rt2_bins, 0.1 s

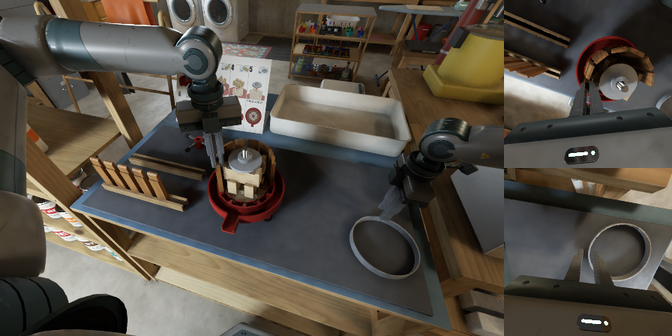R 559 -245 60, 1 0 -100, -100 1 -1, 24. L 486 223 197, 0 0 -100, 49 -87 0, 8. Base. Head 17 46. Camera 132 23 584, 66 20 -72, 29 -96 0

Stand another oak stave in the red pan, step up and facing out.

0 128 128 128 128 128 128 208 128 128 128 128 128 128 210 128 128 128 128 128
